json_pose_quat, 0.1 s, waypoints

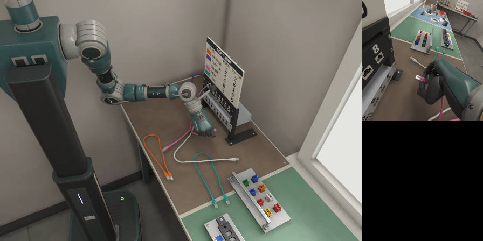R 0 -590 899, 7 -33 -94, -99 -13 -2, 0, tips 17 35 105, 19 56 108, 7 45 62, -10 42 56, -22 42 51. Base. Camera -835 -306 1908, 67 -12 -73, -18 -98 0
{"arm": {"position": [0.000, -0.590, 0.899], "rotation": [0.102, 0.739, -0.652, 0.134], "gripper": 0.000, "thumb": [0.017, 0.035, 0.105], "index": [0.019, 0.056, 0.108], "middle": [0.007, 0.045, 0.062], "ring": [-0.010, 0.042, 0.056], "little": [-0.022, 0.042, 0.051]}, "base": [0.000, 0.000, 0.000]}

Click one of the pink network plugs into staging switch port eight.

{"arm": {"position": [0.028, -0.614, 0.903], "rotation": [0.101, 0.805, -0.558, 0.173], "thumb": [0.021, 0.056, 0.094], "index": [0.023, 0.036, 0.094], "middle": [0.007, 0.044, 0.063], "ring": [-0.011, 0.042, 0.056]}}
